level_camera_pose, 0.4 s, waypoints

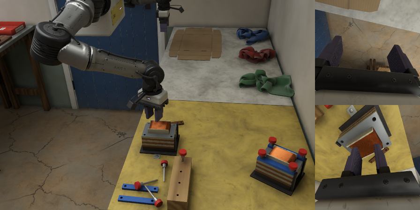R -40 649 949, 1 100 0, -84 1 54, 28. L 16 614 1814, 0 100 0, -13 0 -99, 94. Base. Camera 793, -2 54 84, 100 4 0
R490662487501600500416501554028 L504654704500600500487500401094 B500500500

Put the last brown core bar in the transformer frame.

R489666509502600501446500584028
